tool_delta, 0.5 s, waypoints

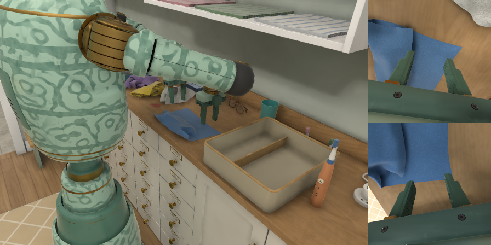R 114 535 977, 0 100 0, 81 0 58, 48. L -12 534 1156, 8 99 -12, 81 0 58, 50. Base. Camera 600, 2 49 87, 100 -3 0

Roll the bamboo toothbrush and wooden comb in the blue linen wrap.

R499516542500500500500 L490532547500516500497 B500500500
